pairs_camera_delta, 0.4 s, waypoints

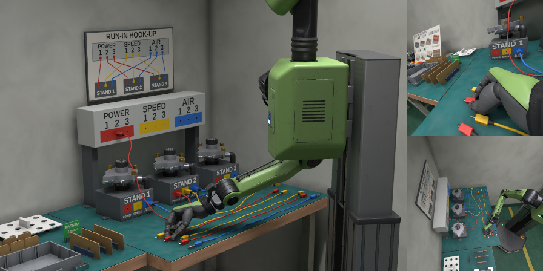R -102 308 1983, -45 79 -42, -78 -13 61, 1, tips 15 35 124, 16 58 125, 7 44 70, -10 41 61. Base. Camera 733, -1 -98 -21

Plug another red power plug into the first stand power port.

position x=+4 y=-36 z=-1 rotation rx=-1.4 ry=-0.3 rz=-3.1 grip=-1 thumb thumb_x=+1 thumb_y=+13 thumb_z=-4 index index_x=+2 index_y=-13 index_z=-5 middle middle_x=+0 middle_y=+0 middle_z=-5 ring ring_x=+0 ring_y=+1 ring_z=-5 | base forward=+0 left=+0 turn_left=+0.0
